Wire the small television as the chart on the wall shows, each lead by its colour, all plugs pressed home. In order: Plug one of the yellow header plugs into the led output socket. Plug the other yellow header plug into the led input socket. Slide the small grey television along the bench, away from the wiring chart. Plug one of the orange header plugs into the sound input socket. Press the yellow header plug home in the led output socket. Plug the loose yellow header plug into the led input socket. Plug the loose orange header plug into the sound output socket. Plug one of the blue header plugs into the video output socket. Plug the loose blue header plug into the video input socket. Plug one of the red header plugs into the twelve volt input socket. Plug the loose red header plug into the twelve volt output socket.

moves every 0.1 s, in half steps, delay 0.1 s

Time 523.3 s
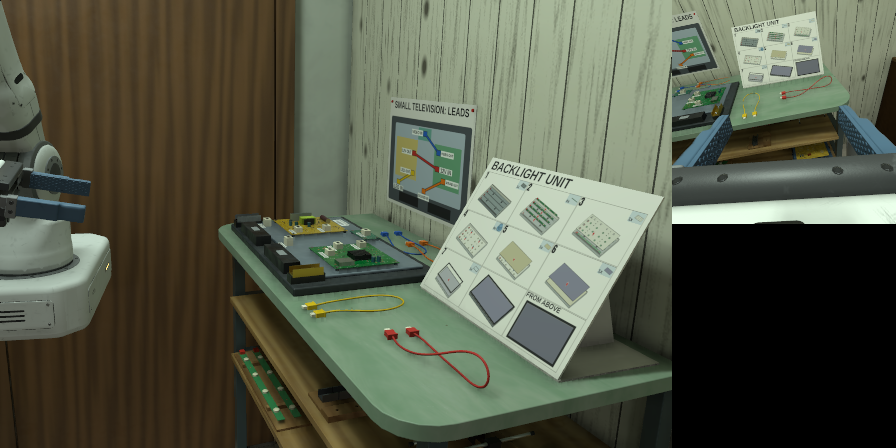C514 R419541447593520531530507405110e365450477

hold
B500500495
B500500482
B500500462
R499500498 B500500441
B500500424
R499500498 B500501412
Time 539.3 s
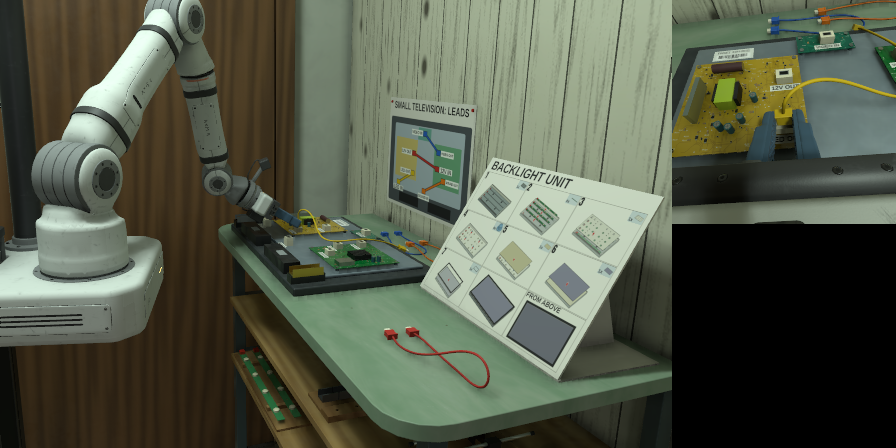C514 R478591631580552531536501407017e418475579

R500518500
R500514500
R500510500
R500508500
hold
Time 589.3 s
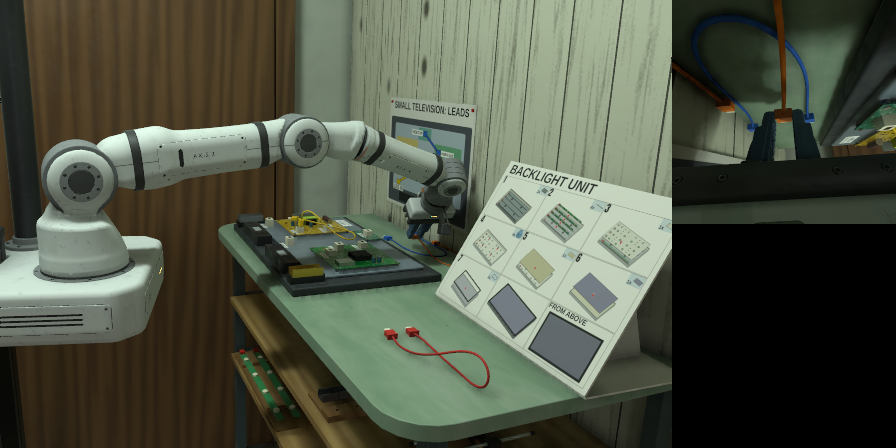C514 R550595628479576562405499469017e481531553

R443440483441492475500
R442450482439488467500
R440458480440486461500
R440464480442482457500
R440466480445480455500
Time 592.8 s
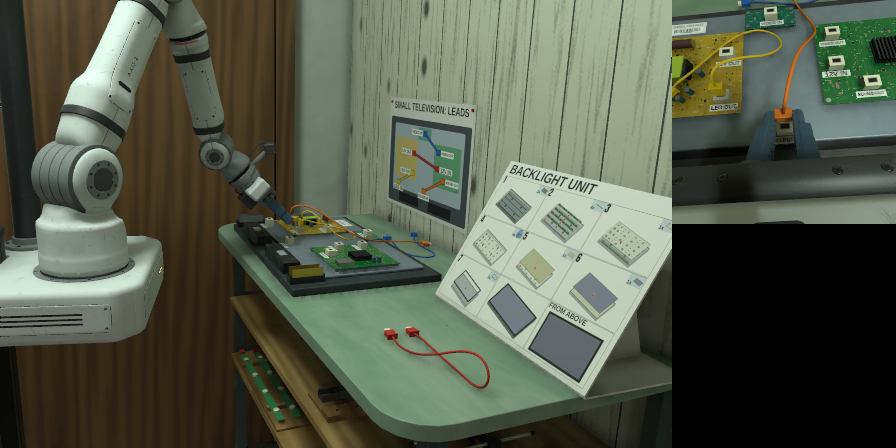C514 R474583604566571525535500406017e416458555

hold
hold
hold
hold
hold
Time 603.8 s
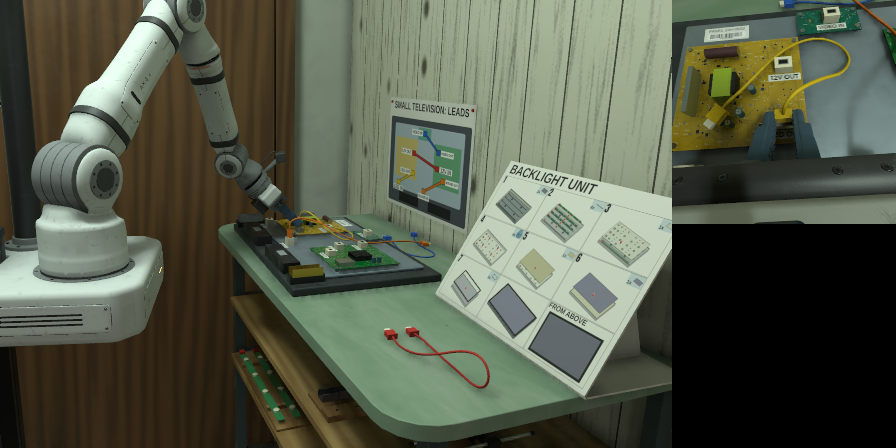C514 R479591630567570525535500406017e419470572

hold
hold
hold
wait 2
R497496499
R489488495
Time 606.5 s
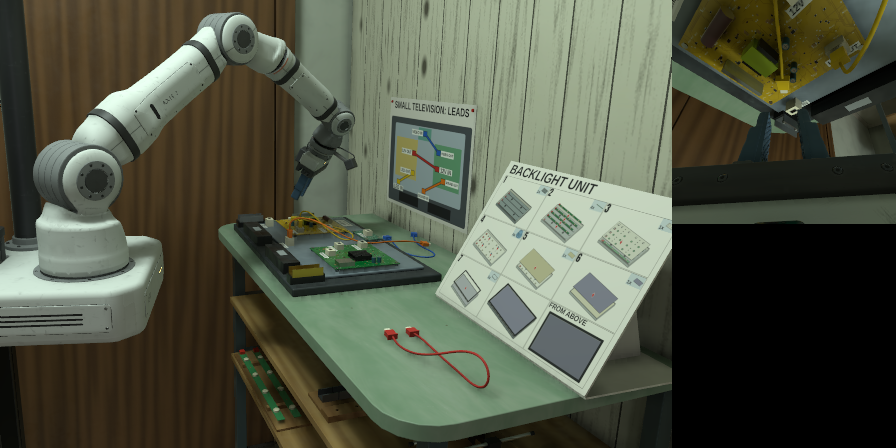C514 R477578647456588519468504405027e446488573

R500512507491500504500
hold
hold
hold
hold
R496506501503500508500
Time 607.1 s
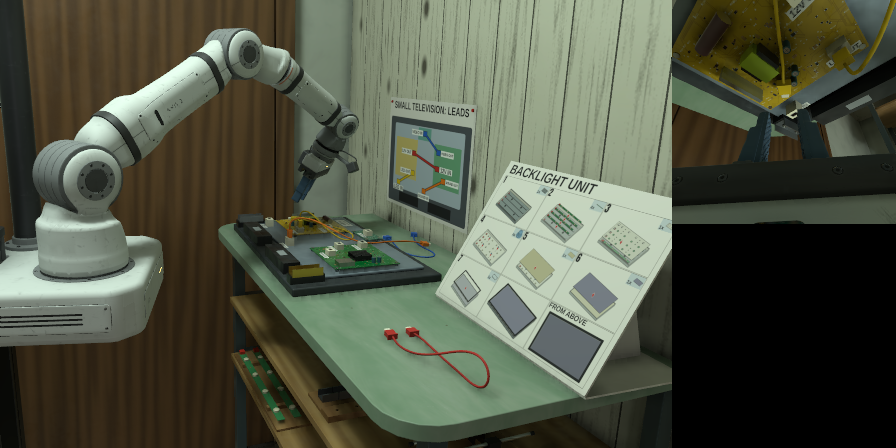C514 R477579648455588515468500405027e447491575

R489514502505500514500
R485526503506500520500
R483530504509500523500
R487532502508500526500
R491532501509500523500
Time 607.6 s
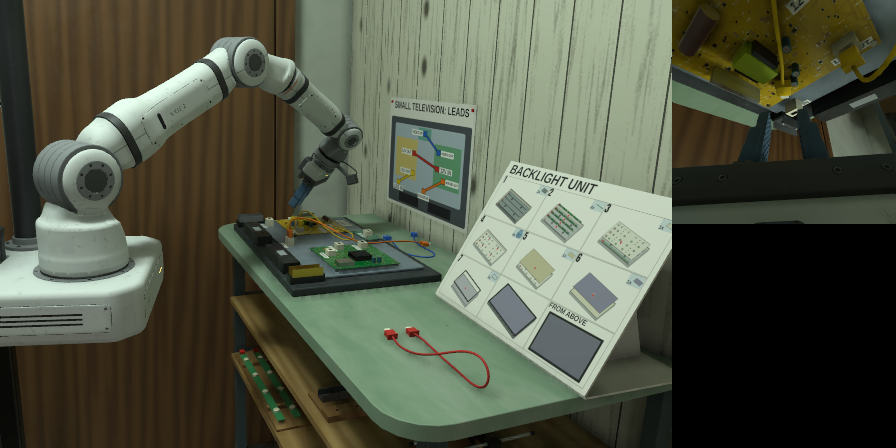C514 R474584649444581518468500405027e450496576

R493530500505500518500
R496524501503500512500
R497516499
R498512501
R498506501
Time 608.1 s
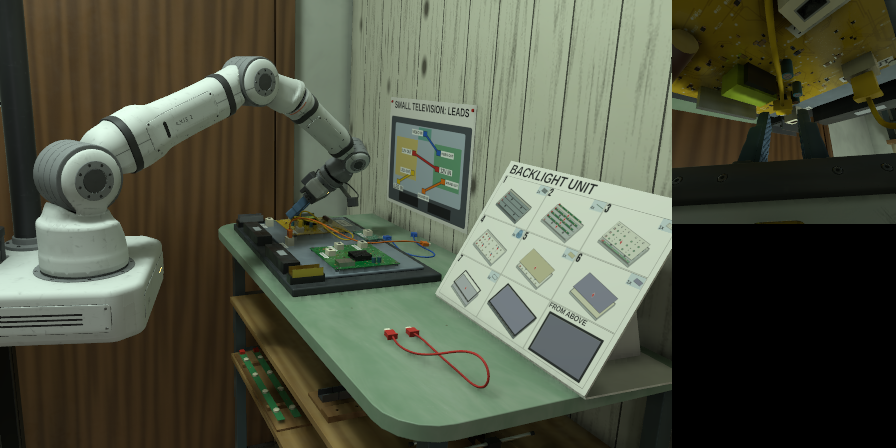C514 R473591649433571522468499405027e455505577

hold
hold
hold
R510498493500502500496
R519496489500502500473
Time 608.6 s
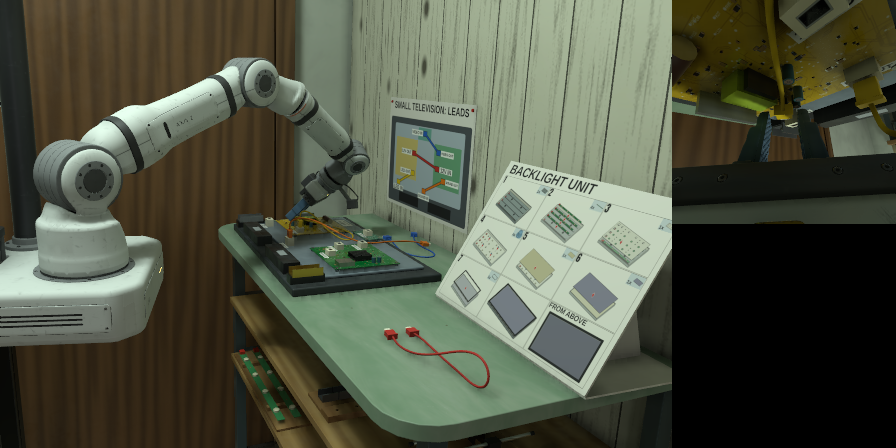C514 R473591649434572522468499405027e455505577

R518496490
hold
hold
R497498499
R497486499503502498500
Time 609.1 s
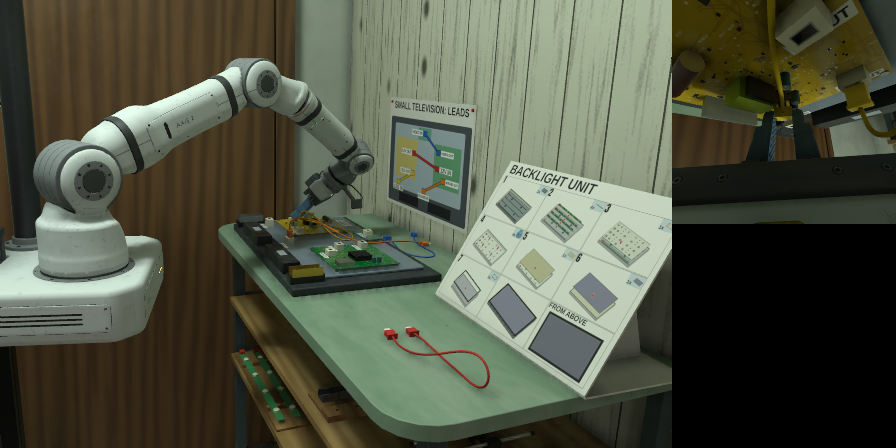C514 R475591648434571522467499405017e456505576

R497474502512506492500
R494462502525510483500
R490460500537512472500
R487458502542512459500
R484462501542512447500
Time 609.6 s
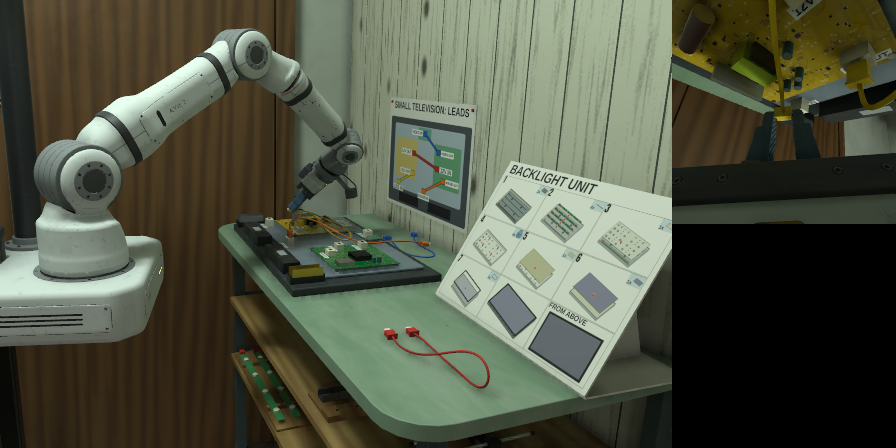C514 R473583648450574544463527411017e449486568

R482466502533510439500
R482470502524508433500
R483474504515504429500
R483476504508500429500
R483480504499498431500
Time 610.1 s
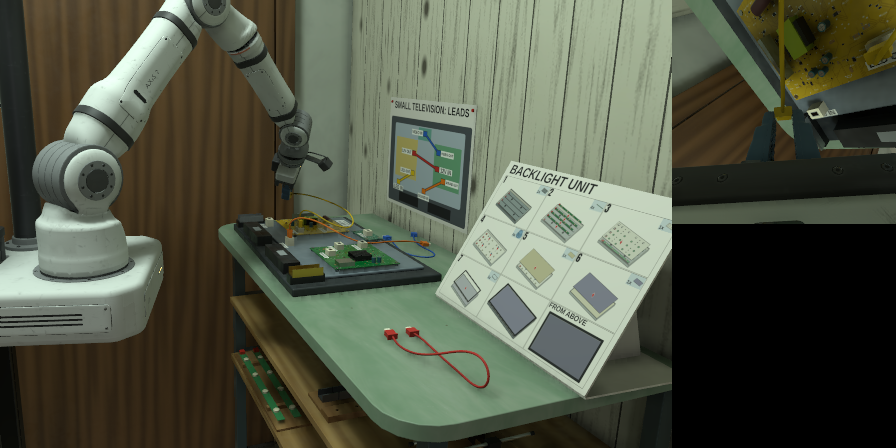C514 R469575649497579561485561422017e429465560

R482482505494496434500
R478486503485494435500
R475490503478494435500
R475494505470492435500
R472504505464492437500
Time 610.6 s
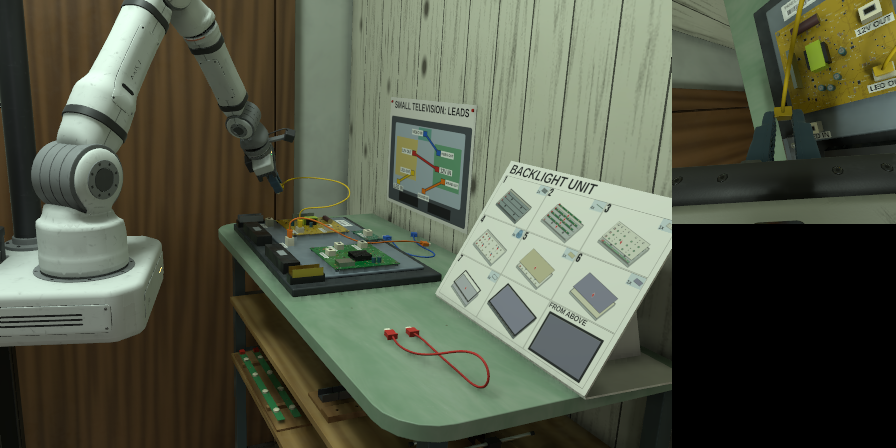C514 R463572650539576551522546414017e414460561

R472516502458494446500
R477524501457498452500
R483532500462500465500
R487536499469500475500
R494532499481500486500
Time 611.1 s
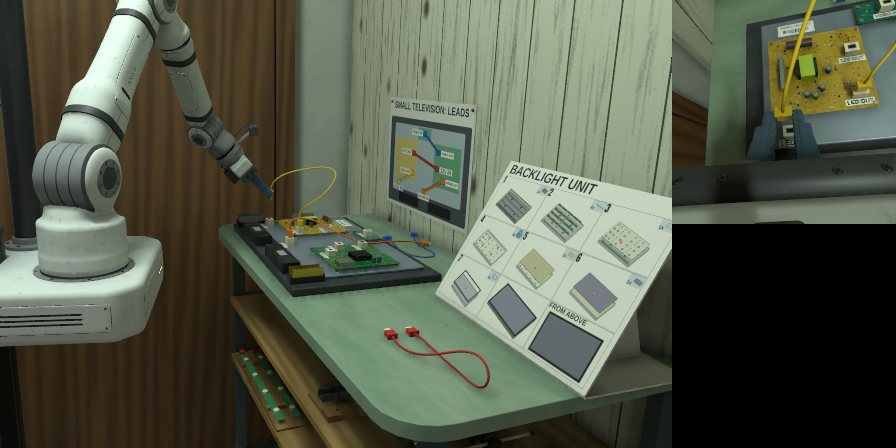C514 R457578650565571527534505406017e405468574

R497526499491500494500
R500514500497500499500
R500506500
hold
hold
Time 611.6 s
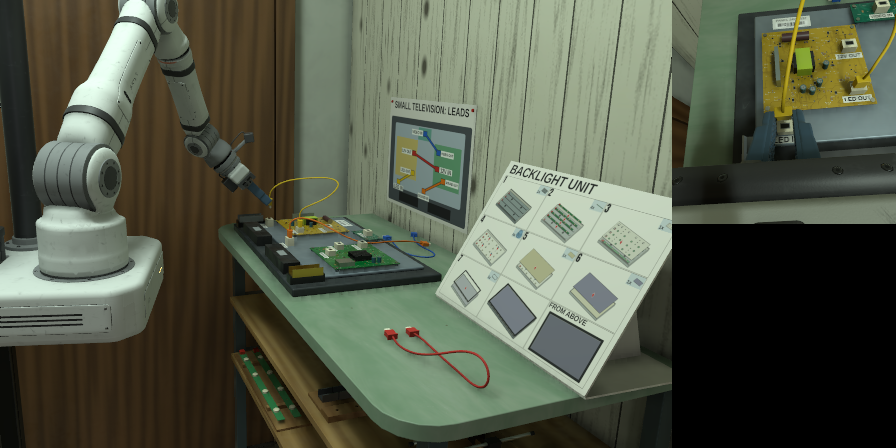C514 R457582650567570524534500406017e405470577

hold
hold
hold
hold
R498510501499500503500
R498520501497500507500
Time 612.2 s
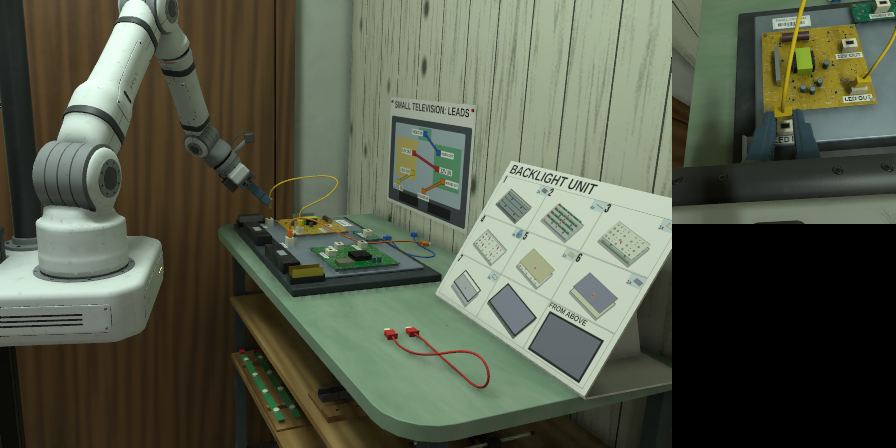C514 R457583650567571524534500406017e405471577

R498526501496500508500
R498524501497500507500
R500520500
R500516500
R500512500
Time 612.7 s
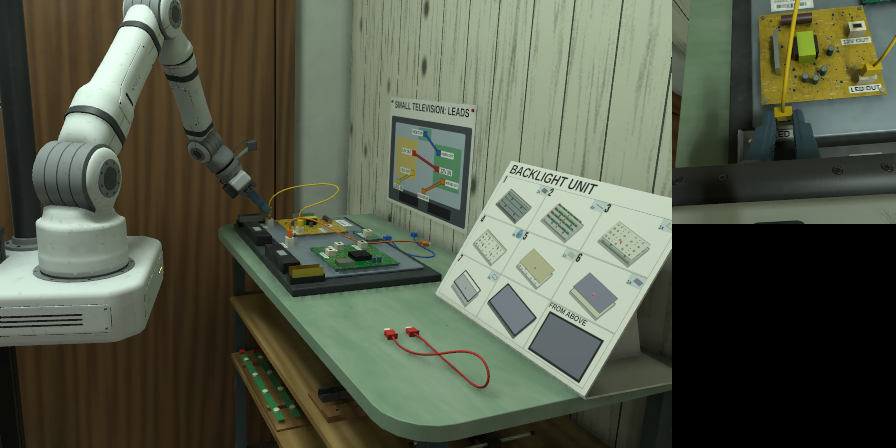C514 R457588651563574523534500406017e407473580

R500510500
R500510500
R500512500
R500518500
R500524500499498503500
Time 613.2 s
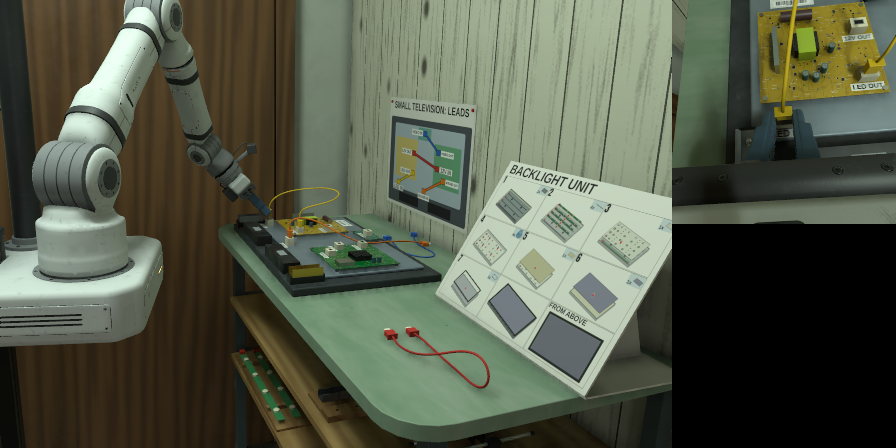C514 R457590651564573523534500406017e407474581

R500528500
R500528500
hold
hold
R500514500
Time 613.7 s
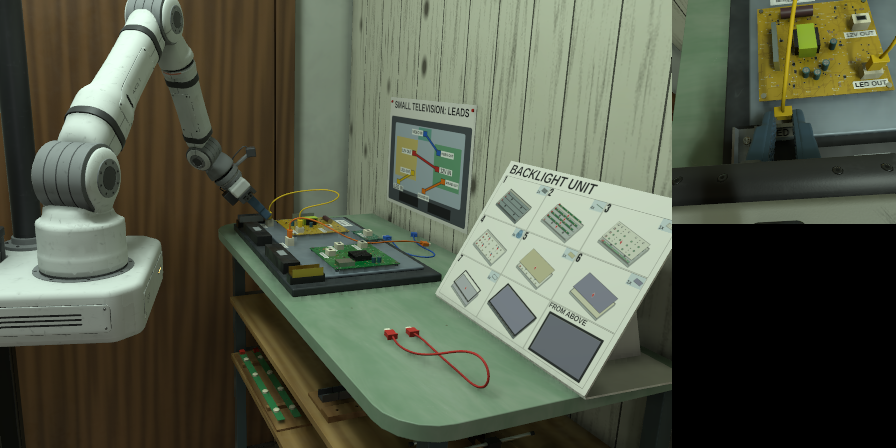C514 R457591650565572524535500406017e407475582

R500506500
R500500500
R500496500
R500494500
hold
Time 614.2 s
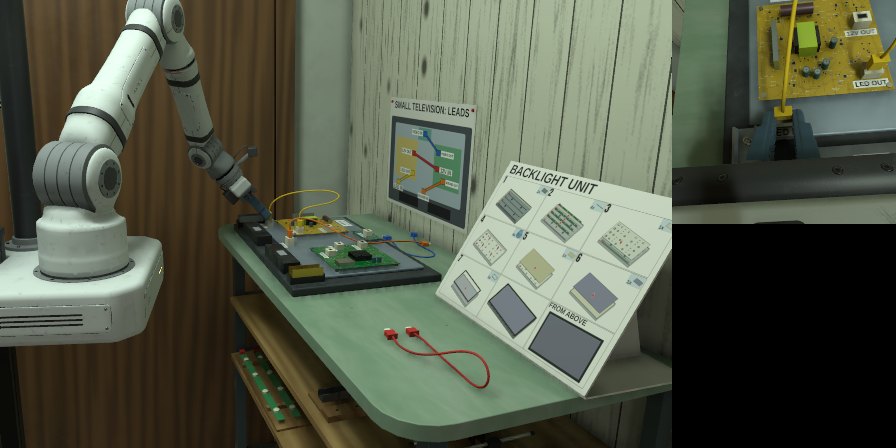C514 R457591650563574523535500406017e407475581

R500500500
R500506500
R500514500
R500518500
R500514500
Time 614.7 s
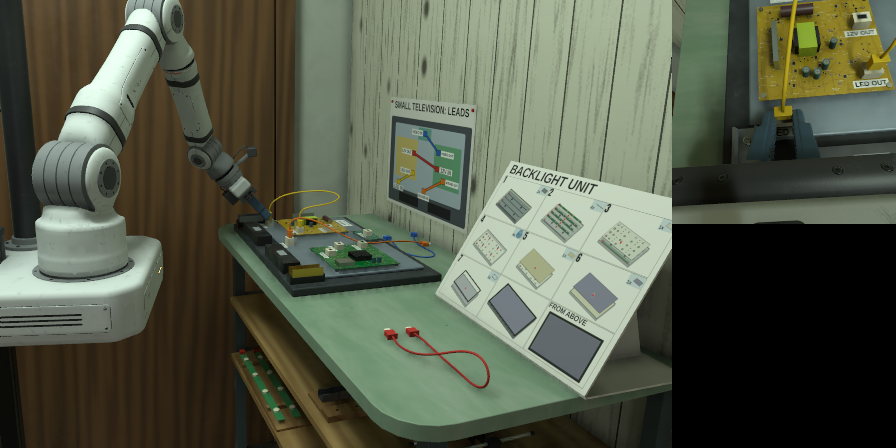C514 R457591650564573524535500406017e407475582

R500508500
hold
hold
R500500500500500500500
hold
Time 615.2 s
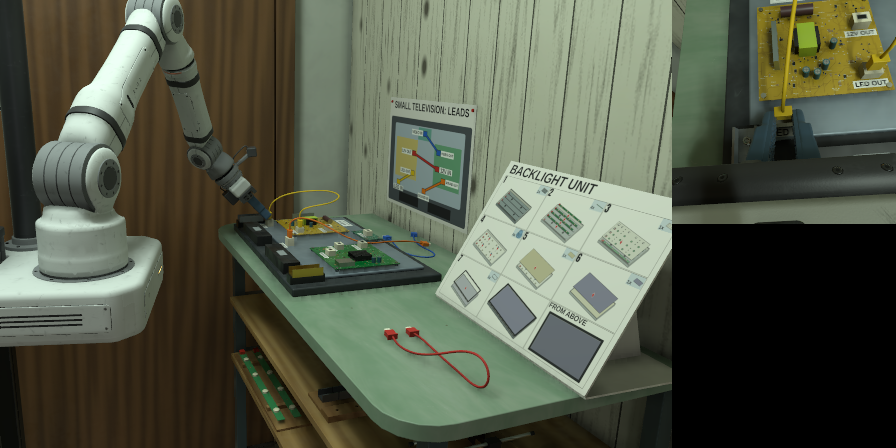C514 R457591650564573524535500406017e407475581

hold
hold
R500500500500500500511
hold
hold
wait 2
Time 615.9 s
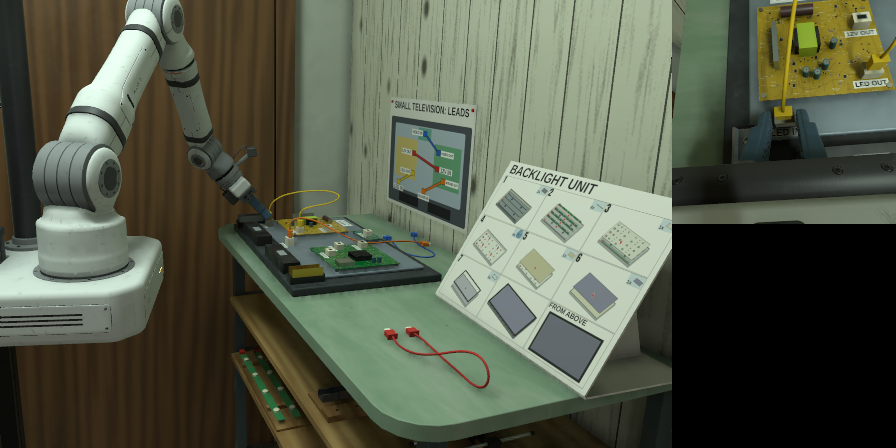C514 R457591651564573524535500406028e407475581

R493492497
R484482494
R474460491503500501500
R469442487504500499503
R485412486509500499500
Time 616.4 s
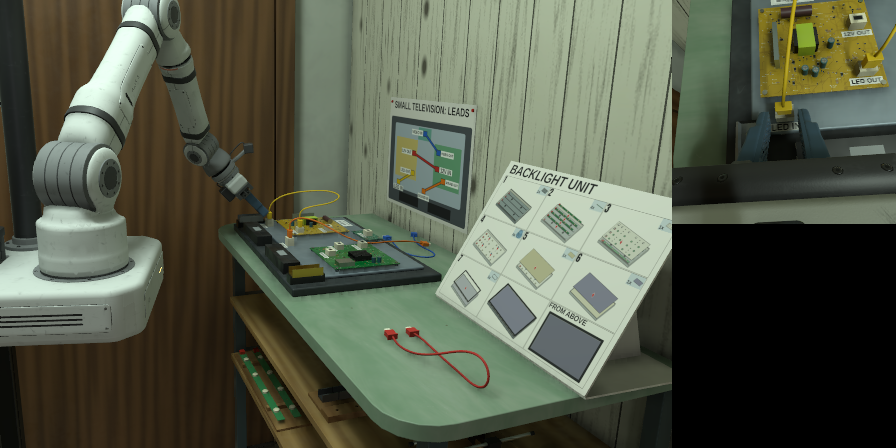C514 R453586649564573525535501406028e404470576

R510392486516504499500
R540388487526518502500
R559400487532536507500
R571420490537548511500
R575436490538552513500
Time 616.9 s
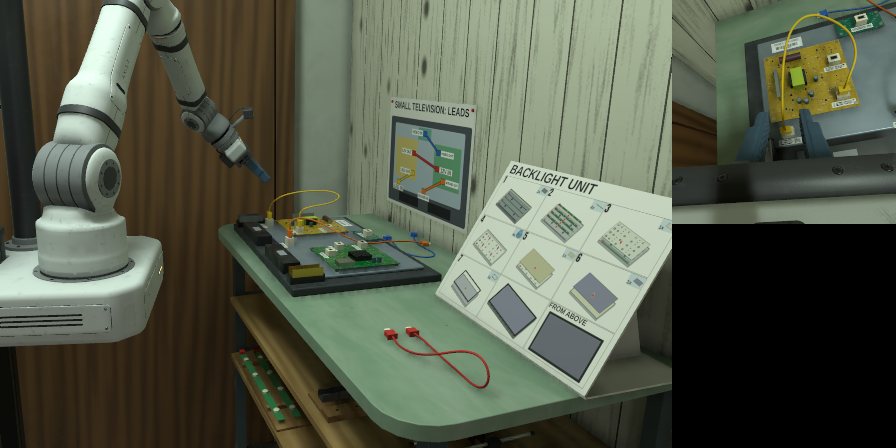C514 R460561646566569528519521404031e405459561

R578452490537554516500
R579460492538556517500
R582470492538558517500
R581476491538558517500
R581484491537558518500
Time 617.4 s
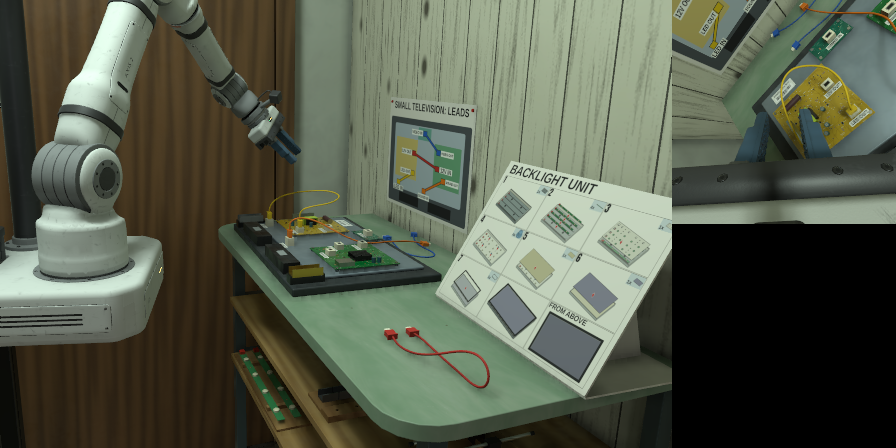C514 R480550643568571519469551420031e412459560

R581488491537558518500
R581494491538558517500
R579498492538558517500
R578502490537558518500
R580506489537558518500
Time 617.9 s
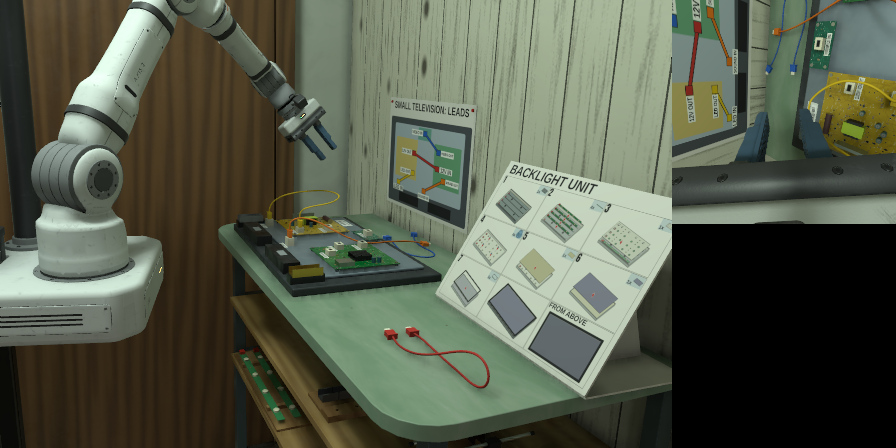C514 R500548641563577510429562466031e423464563

R580512489538558517500
R580516489538558517500
R580520489537556518500
R580526489537556518500
R579532487537558518500
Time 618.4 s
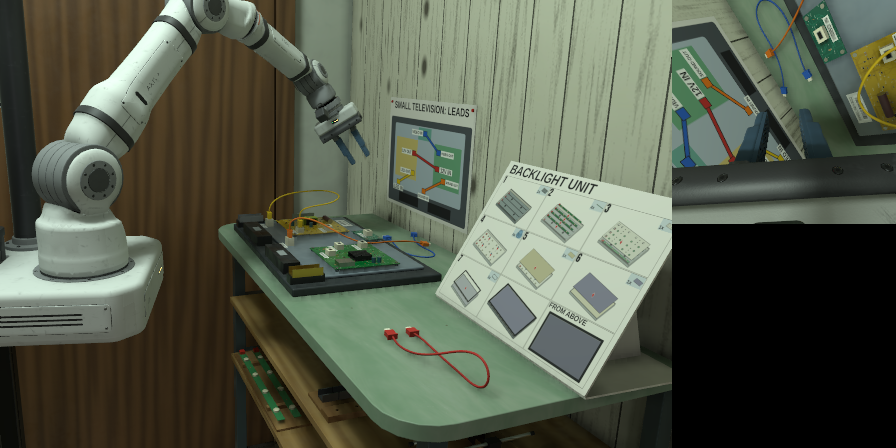C514 R521552638553584507417550526031e436473565

R579536487535558520500
R580544486535556520500
R580552486534554521500
R580564486534552521500
R579572487531552520500
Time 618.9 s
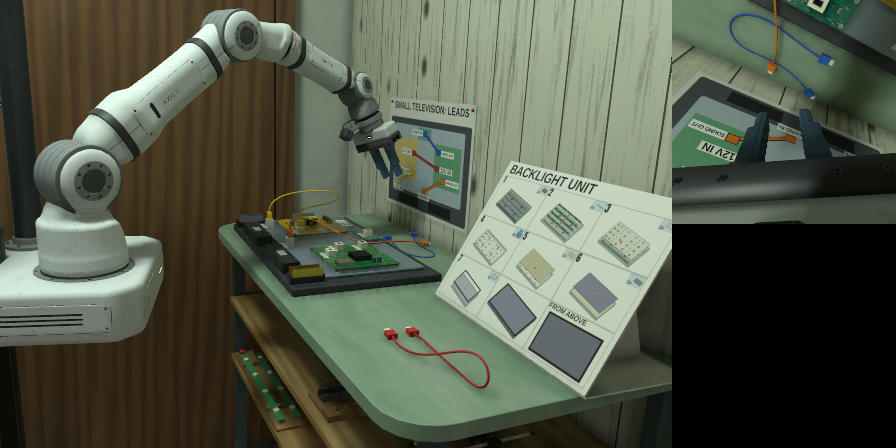C514 R539562635543590510434524571031e449485567

R571584488526544516500
R561588490519534514500
R542584491511520509500
R525572495503510505500
R511552498
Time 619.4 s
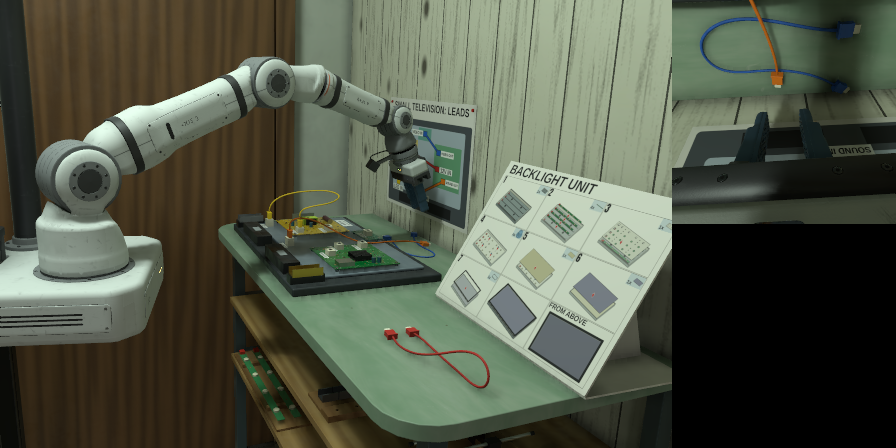C514 R556584632533593515461499592031e466509568

R504532499
R502516499500500500500
hold
hold
hold
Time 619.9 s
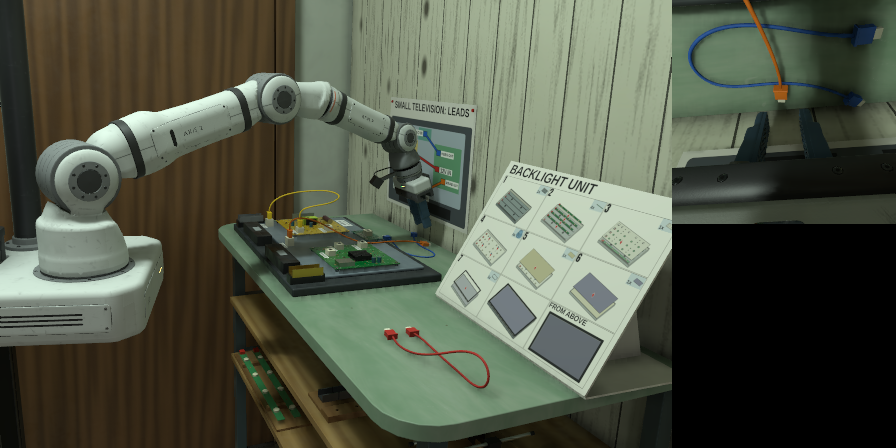C514 R557590632533593514462500592031e467512569

hold
hold
R502506499504502495500
R503514498509504489500
R502526496516506484500
R503530498520506479500
